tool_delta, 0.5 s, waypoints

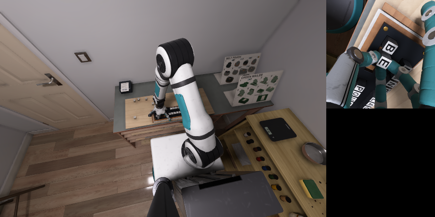R -26 858 431, 0 100 0, 21 0 98, 13, tips 0 -14 146, 89 -29 145, 10 14 147, -7 10 144, -94 -31 143. Base. Head -10 60. Camera 1747, 0 87 50, 100 0 0

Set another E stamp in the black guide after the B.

R500499503500500500487t500509495i500500500m495489494r503499498l500500500 E499500
